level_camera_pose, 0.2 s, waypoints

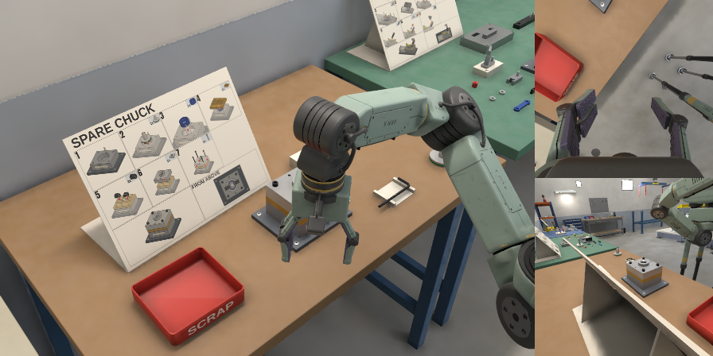R 78 670 638, 0 100 0, 98 0 -19, 86. Base. Camera 880, 0 63 78, 100 1 0
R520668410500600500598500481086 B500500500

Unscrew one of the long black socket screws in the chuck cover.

R519669416500600500582500443051
